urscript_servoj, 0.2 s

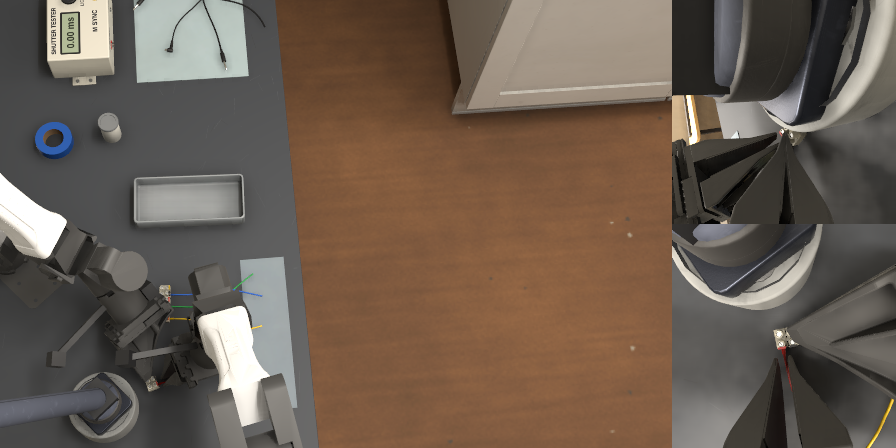R joints 61 5 129 48 71 84, 96 -36 841, -31 13 -94, 40 92 -1, 9. L joints 68 -13 165 -24 69 75, 77 -6 848, -5 -81 -58, 3 58 -81, 0. Camera -23 -363 2364, 30 19 -93, 68 -73 7
servoj([1.0576, 0.0934, 2.2483, 0.8425, 1.2316, 1.4597]) # right
rq_move(223) # right
servoj([1.1830, -0.2310, 2.8883, -0.4105, 1.2060, 1.3048]) # left
rq_move(255) # left

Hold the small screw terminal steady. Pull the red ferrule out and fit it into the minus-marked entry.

servoj([1.0576, 0.0983, 2.2505, 0.8368, 1.2316, 1.4597]) # right
rq_move(221) # right
servoj([1.1830, -0.2255, 2.8883, -0.4176, 1.2056, 1.3048]) # left
